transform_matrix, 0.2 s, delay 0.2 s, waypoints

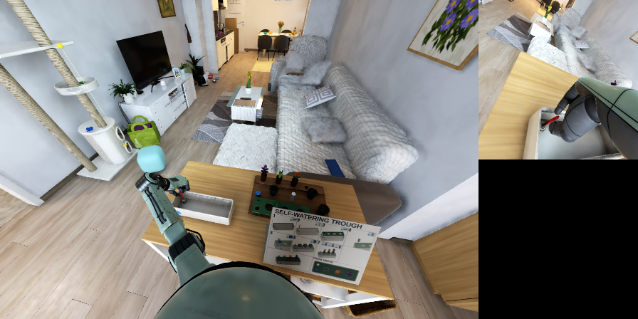R 661 334 109, -1 1 -100, 80 -60 -2, 9, tips 19 36 149, 21 75 150, 8 53 86, -13 49 77. Base. Camera 137 0 890, 71 0 -70, 0 -100 0
matrix: 0.598 0.802 -0.015 0.661 0.802 -0.598 0.007 0.334 -0.003 -0.016 -1.000 0.109; gripper: 0.009; thumb: 0.019 0.036 0.149; index: 0.021 0.075 0.150; middle: 0.008 0.053 0.086; ring: -0.013 0.049 0.077
base: 0.000 0.000 0.000

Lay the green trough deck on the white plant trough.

matrix: 0.600 0.800 0.001 0.661 0.800 -0.600 0.007 0.334 0.006 -0.003 -1.000 0.113; gripper: 0.015; thumb: 0.019 0.032 0.148; index: 0.020 0.080 0.150; middle: 0.008 0.053 0.089; ring: -0.013 0.048 0.078
